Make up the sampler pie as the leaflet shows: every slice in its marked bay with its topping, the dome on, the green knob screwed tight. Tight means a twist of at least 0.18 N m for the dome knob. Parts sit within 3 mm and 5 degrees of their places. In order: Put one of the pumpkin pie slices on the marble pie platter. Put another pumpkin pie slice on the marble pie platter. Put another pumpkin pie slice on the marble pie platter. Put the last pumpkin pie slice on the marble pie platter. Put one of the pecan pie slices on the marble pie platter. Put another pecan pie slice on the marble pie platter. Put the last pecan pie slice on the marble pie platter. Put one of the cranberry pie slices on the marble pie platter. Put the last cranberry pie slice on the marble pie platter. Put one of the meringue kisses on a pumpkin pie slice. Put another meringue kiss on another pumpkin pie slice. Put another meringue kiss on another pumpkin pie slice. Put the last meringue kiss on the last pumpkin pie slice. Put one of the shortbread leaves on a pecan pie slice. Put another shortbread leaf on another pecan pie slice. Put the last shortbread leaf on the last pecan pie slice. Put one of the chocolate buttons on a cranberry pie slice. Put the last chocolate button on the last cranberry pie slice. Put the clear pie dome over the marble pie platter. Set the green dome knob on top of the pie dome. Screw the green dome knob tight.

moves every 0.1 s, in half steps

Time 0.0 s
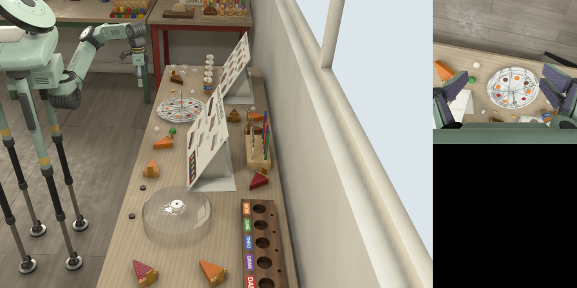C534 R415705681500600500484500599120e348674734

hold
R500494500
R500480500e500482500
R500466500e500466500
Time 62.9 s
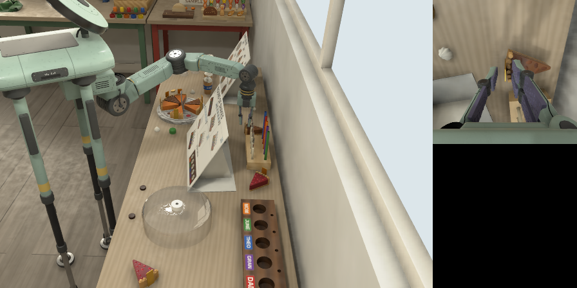C534 R541742654500600500599500487026e458684691

hold
hold
R500500500500500500474
hold
R500502500
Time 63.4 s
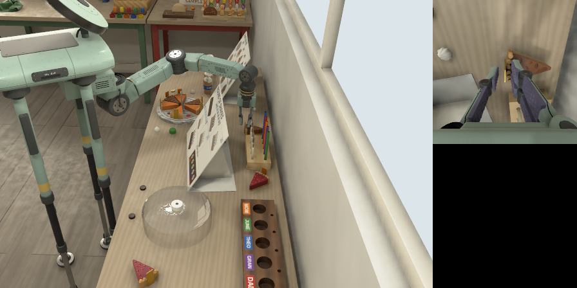C534 R541743654500600500599500487020e459684691

hold
hold
hold
hold
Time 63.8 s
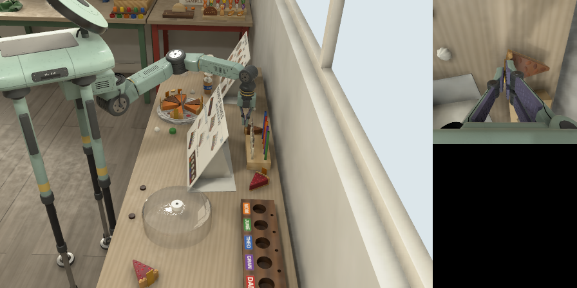C534 R541743654500600500599500488002e459684691

hold
hold
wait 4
R499498498
hold
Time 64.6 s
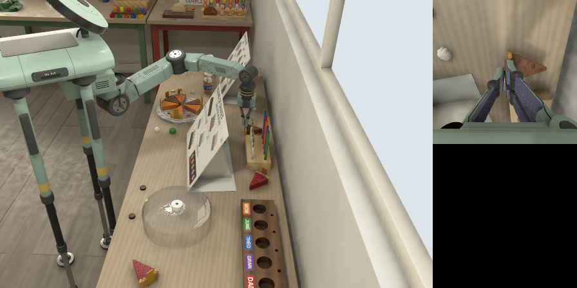C534 R541743653500600500599500487002e459684691

hold
hold
R500480500
R497460502
R483440511499496498500
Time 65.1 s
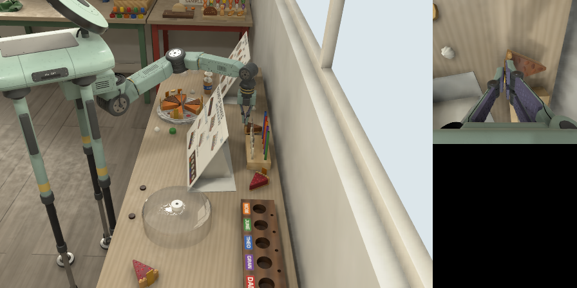C534 R541740654500600500599500488002e458682691

R463432521500492500500
R438434535500488500500
R415448547498484501500
R403464557498480501500
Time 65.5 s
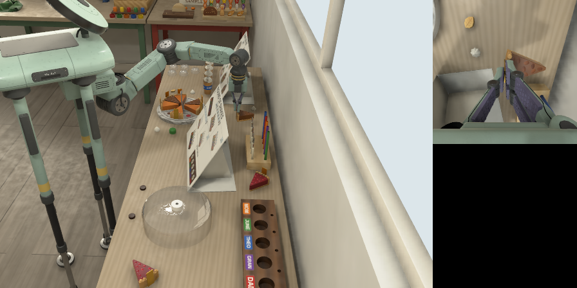C534 R528725661501600500600499496002e446674699

R398476558500478503500e408490561
R395480553500476503500e409514562
R393482551500474503500e403510554
R390482547500472503500e393496541
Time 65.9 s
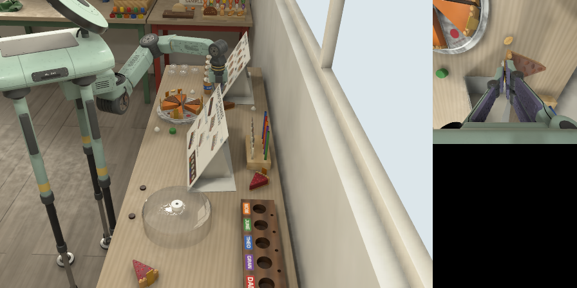C534 R504720673501600500599499515002e424673712

R388482538500470503500
R385482530500470503500
R384482526498472501500
R383484519498472501500
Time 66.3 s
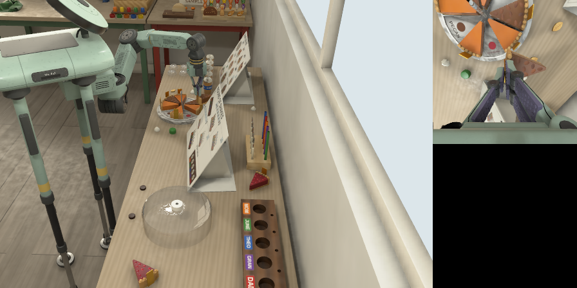C534 R479716680501600500593499536002e398671717

R381484513500472503500e383500499
R380490508500474503500e384508493
R388500505498478501500e381504480
R402518504498480501500e391508476
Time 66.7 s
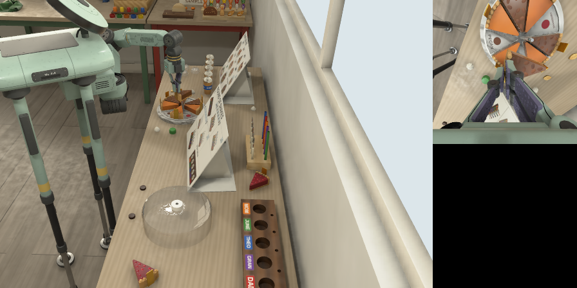C534 R454715682501600501585499553002e371671714

R420536504500484503500
R447556503500488503500
R467570503498490501500
R483562501498494501500
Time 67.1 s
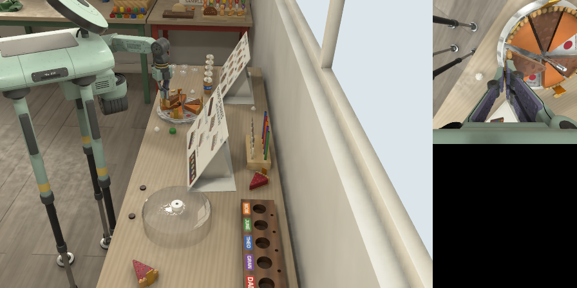C534 R441726682500600500579500562002e356677712

R494542499500496500500
R499520498
R500504500
hold
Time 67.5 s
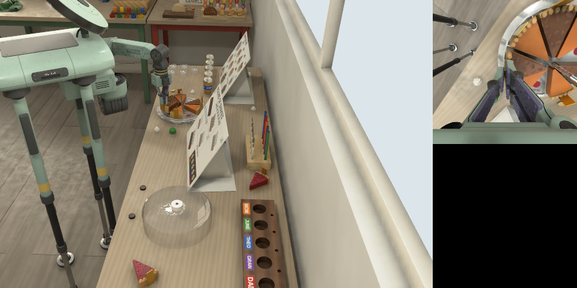C534 R440732682500600500578500563002e355679712

hold
R501514502
R501526502
R501526502
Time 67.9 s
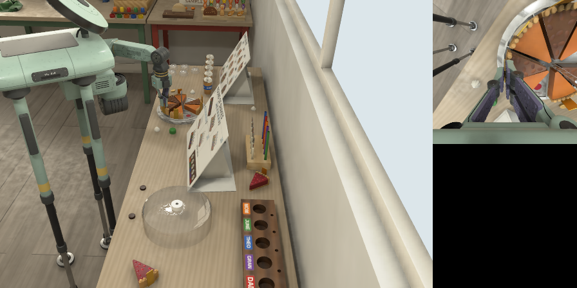C534 R440736682500600500578500563002e355680712

R500520500
R500514500
R500508500500500500510
hold
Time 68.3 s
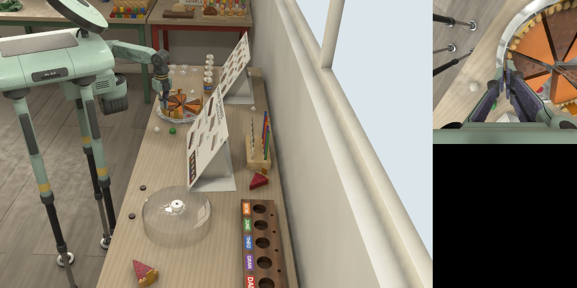C534 R440738682500600500578500563005e355681713

hold
hold
hold
hold
R500478500e500498500
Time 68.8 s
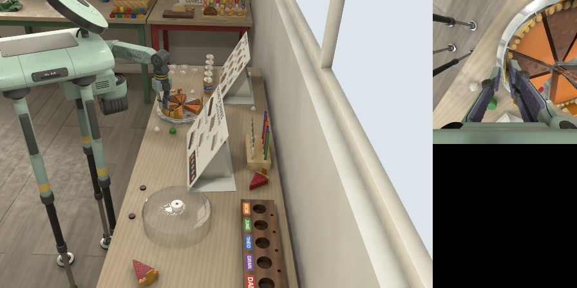C534 R440738682500600500578500563016e355681713

R500452500500504500506e500490497
R504420502500516500500e508480497
R510394500500530500508e522472499
R522382499500548500500e544474509
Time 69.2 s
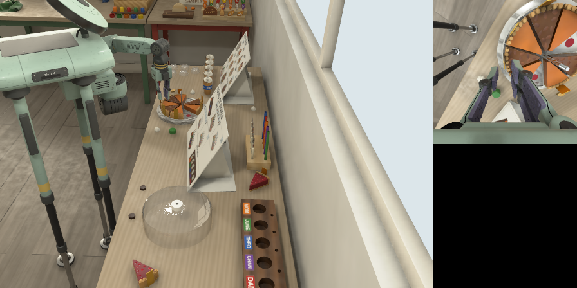C534 R441722682500600500585500553025e357677712

R533380500500562500500e567474515
R546386500498560501500e578470513
R550400499500548503500e582466508
R542426498501530502500
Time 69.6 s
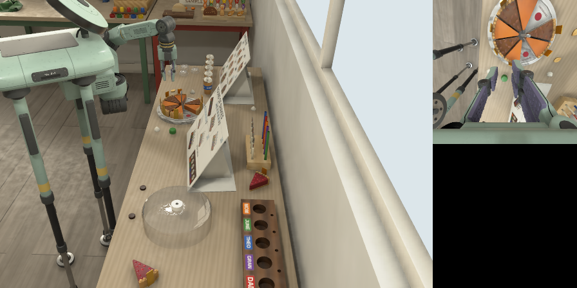C534 R450697683500600500599500514026e373671715

R529456498500512500500
R516478501
hold
R502500499
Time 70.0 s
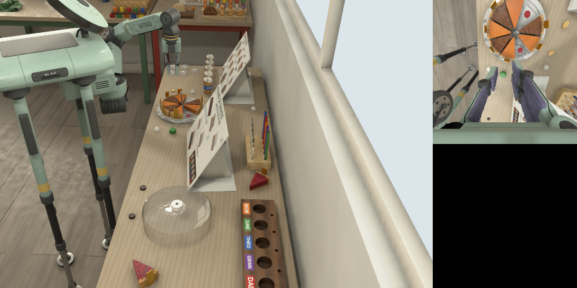C534 R454691682500600499600500509026e378667714

hold
R500500500 B500499499
B501497493
B502493481
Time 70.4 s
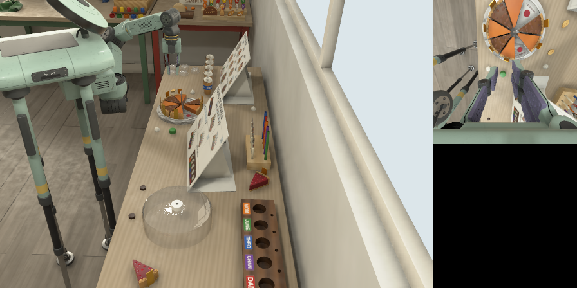C534 R455691681500600499600500508026e379667713

B502488466
B503483454
B504479444
B504477436
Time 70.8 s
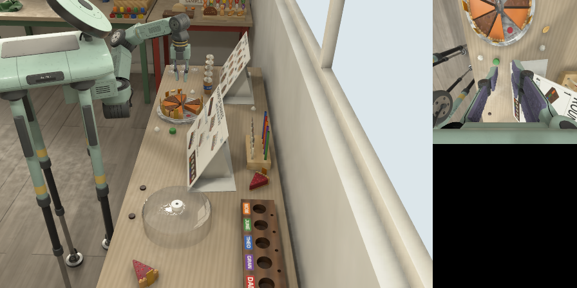C534 R468691660500600499600500495026e397667702

B504475432
B505474430
B505475432
B504477434
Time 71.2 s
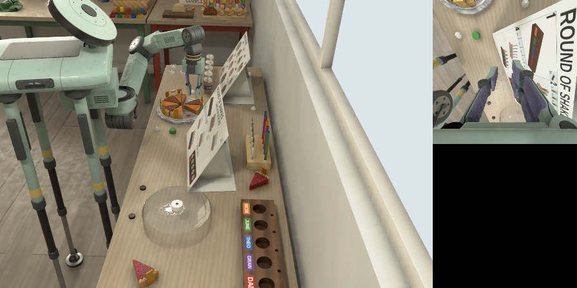C534 R483691623500600500597500474026e423667679

B503479441
B503482451
B503487464
B502492477
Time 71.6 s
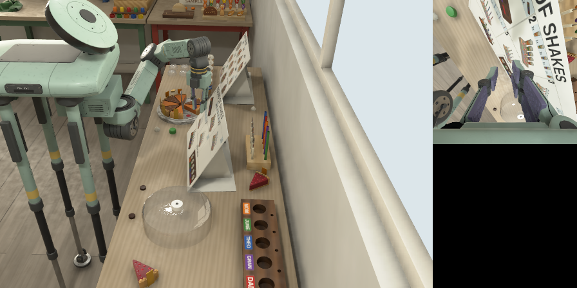C534 R489691595500600500591500460026e438667660

B501497490
hold
hold
hold
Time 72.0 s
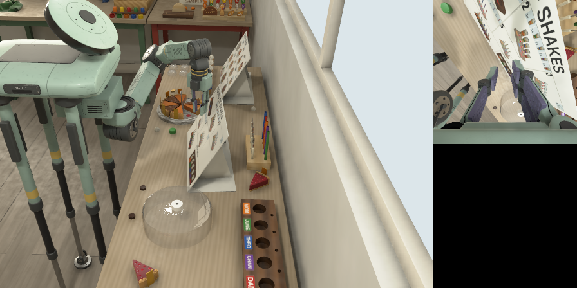C534 R489691592500600500591500458026e439667658

hold
R506486498
R518470497
R544460492502506499500
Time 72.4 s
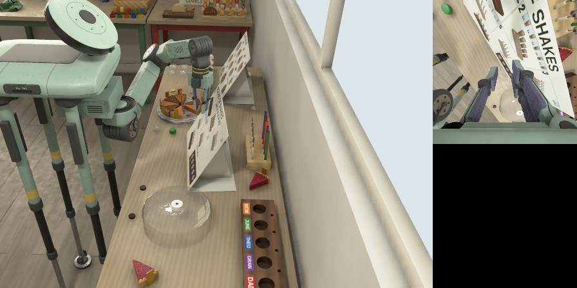C534 R490689592500600500591500458026e441665656

R572456485502514499500
R590456479500522500500
R600458479500530500500e569474439
R600472479502534499500e559474439
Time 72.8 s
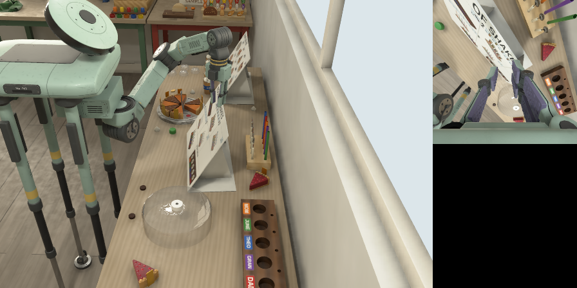C534 R510678588499600500583501444026e455660645

R590488479500534497500e551484448
R577512482500532497500e546504462
R561536488500530497500
R547562492500530497500
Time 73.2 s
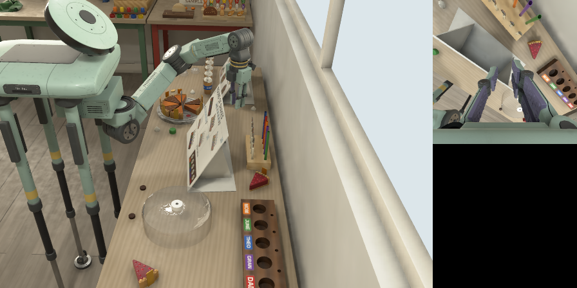C534 R526680584499600500567501425026e466660636

R529582495499528498500
R513590497499526498500
R504588499499522498500
R502568499499514498500
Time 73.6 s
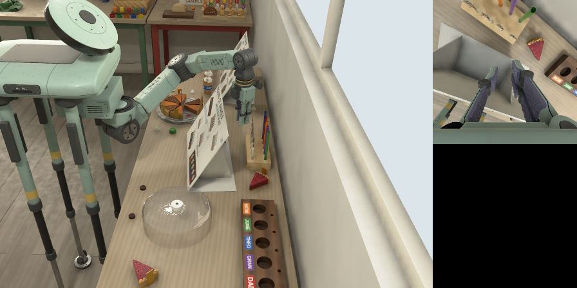C534 R530699583500600500551500414026e469670641

R500544500
R500520500
R500506500
hold
hold
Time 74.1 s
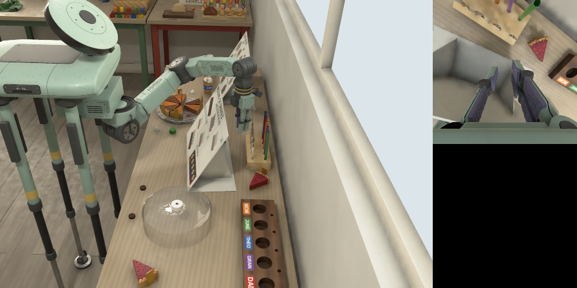C534 R531704583500600500549500413026e469673642

hold
hold
hold
R500500503
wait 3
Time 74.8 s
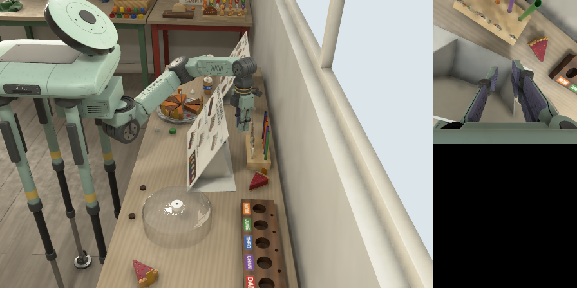C534 R531704584500600500549500413026e469673643

R505490496
R513484490500502500500
R527494477500512500500
R540512464501524502500
